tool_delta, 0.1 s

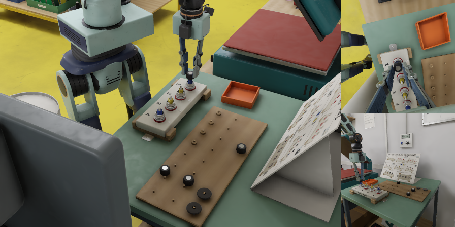R 54 664 1096, 0 100 0, 89 0 -46, 25. Base. Camera 771, -1 61 79, 100 1 0

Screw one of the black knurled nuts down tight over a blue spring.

R500501501500500560494
